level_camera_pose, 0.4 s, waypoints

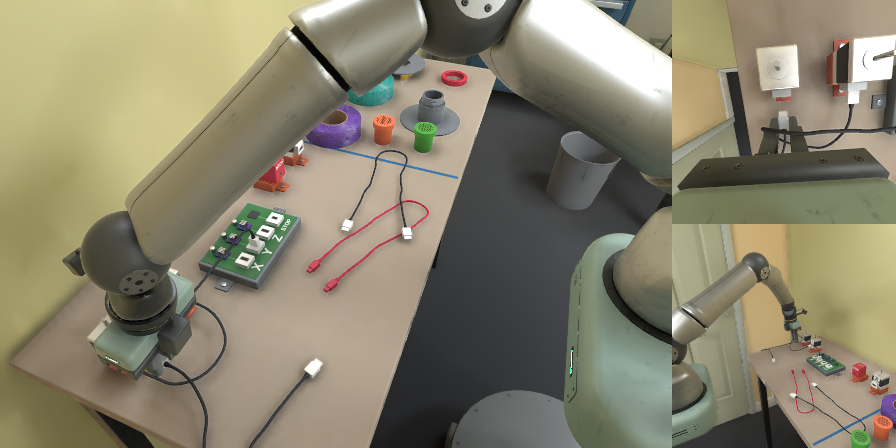R -228 531 296, -16 98 7, 38 0 92, 14. Camera 578, 0 70 71, 100 1 0
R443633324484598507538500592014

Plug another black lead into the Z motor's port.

R442633324484598507539500592000
